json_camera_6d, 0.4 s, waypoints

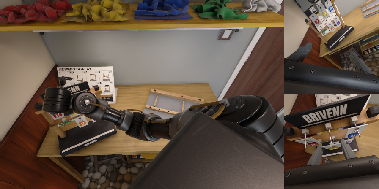R -325 52 633, -28 16 95, 88 -34 32, 51. L -304 369 418, -12 -47 88, 71 58 40, 110. Base. Head -45 46. Camera 824, 0 -70 -72
{"right": {"position": [-0.325, 0.052, 0.633], "rotation": [-0.369, -0.929, 0.042, 0.885, -0.337, 0.322], "gripper": 0.051}, "left": {"position": [-0.304, 0.369, 0.418], "rotation": [0.698, -0.666, -0.263, 0.706, 0.581, 0.405], "gripper": 0.110}, "base": [0.000, 0.000, 0.000], "head": [-0.786, 0.798]}

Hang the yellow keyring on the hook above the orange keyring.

{"right": {"position": [-0.335, 0.040, 0.650], "rotation": [-0.364, -0.931, 0.044, 0.888, -0.332, 0.318], "gripper": 0.049}, "left": {"position": [-0.304, 0.369, 0.418], "rotation": [0.699, -0.665, -0.263, 0.706, 0.581, 0.406], "gripper": 0.110}, "base": [0.000, 0.000, 0.000], "head": [-0.788, 0.798]}
